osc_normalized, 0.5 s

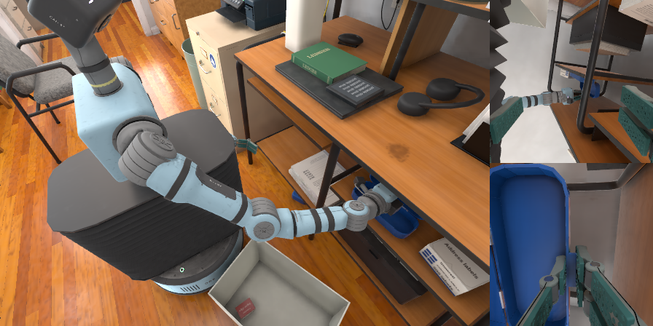R 654 -449 623, 98 6 -18, 18 1 98, 9. L 351 0 497, 35 -93 -11, 91 37 -17, 110. Camera 88 -617 1247, 24 60 -76, 87 -47 -10

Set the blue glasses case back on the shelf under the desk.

[-0.104, -0.009, 0.002, 0.009, -0.327, -0.002, 1.00, 0.000, 0.000, 0.000, 0.000, 0.000, 0.000, -0.83]
